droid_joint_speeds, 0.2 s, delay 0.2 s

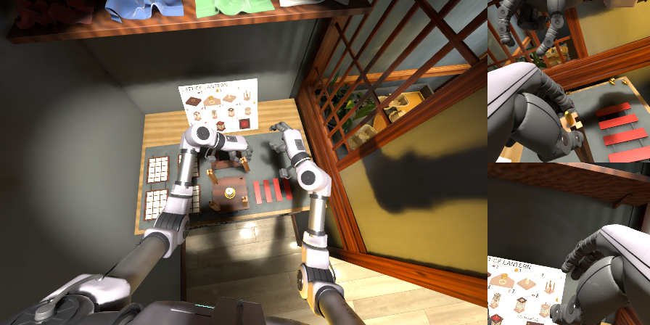R joints 4 1 102 -131 39 159, 556 -60 378, 47 56 -68, 81 3 59, 42, tips 15 18 124, 23 75 126, 5 75 126, -11 40 66, -27 38 59. L joints 20 2 82 -129 92 128, 480 42 293, -20 -29 -94, -45 88 -18, 15, tips 16 -30 124, 22 -61 125, 5 -60 125, -12 -43 55, -28 -40 51. Torso joints 712. Base. Camera 215 7 949, 36 5 -93, 13 -99 0

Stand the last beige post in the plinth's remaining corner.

[0.00, 0.00, 0.00, 0.00, 0.00, 0.00, 0.56, 0.000, 0.000, 0.000, 0.000, 0.000, 0.000, 0.000, 0.000, 0.000, 0.000, 0.000, 0.000, 0.000, 0.000, 0.000, 0.07, -0.03, -0.22, -0.15, 0.11, -0.19, 1.00, -0.012, 0.037, 0.027, 0.000, -0.024, 0.012, 0.000, -0.025, 0.016, 0.000, 0.000, 0.000, 0.000, 0.000, 0.000, 0.000, 0.000, 0.000, 0.00]
